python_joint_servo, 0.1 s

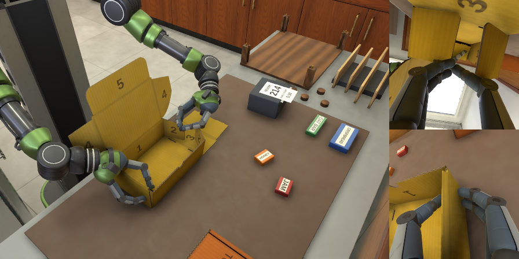R joints -6 0 66 85 -56 25, 549 -36 54, 68 36 -64, 21 -93 -31, 23, tips 0 -23 144, 12 14 144, -12 19 145. L joints 30 -2 66 82 -63 157, 458 182 93, 17 -95 -26, 96 22 -16, 0, tips 0 4 143, 12 -6 144, -12 -11 147. Torso joints 758. Base. Camera 996 -259 733, -54 49 -68, 67 74 0
right.servo_j([-0.110, 0.004, 1.152, 1.483, -0.979, 0.432])
right.gripper.move(0.023)
right.move_thumb(0.000, -0.023, 0.144)
right.move_index(0.012, 0.014, 0.144)
right.move_middle(-0.012, 0.019, 0.145)
left.servo_j([0.519, -0.034, 1.158, 1.432, -1.098, 2.746])
left.gripper.move(0.000)
left.move_thumb(0.000, 0.004, 0.143)
left.move_index(0.012, -0.006, 0.144)
left.move_middle(-0.012, -0.011, 0.147)
torso.move(0.758)
base.move(0.000, 0.000, 0.000)

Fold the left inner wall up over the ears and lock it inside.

right.servo_j([-0.088, 0.021, 1.105, 1.546, -0.997, 0.381])
right.gripper.move(0.007)
right.move_thumb(0.000, -0.004, 0.136)
right.move_index(0.012, 0.010, 0.143)
right.move_middle(-0.012, 0.008, 0.142)
left.servo_j([0.506, -0.014, 1.102, 1.448, -1.101, 2.722])
left.gripper.move(0.006)
left.move_thumb(0.000, 0.011, 0.145)
left.move_index(0.012, -0.011, 0.146)
torso.move(0.756)
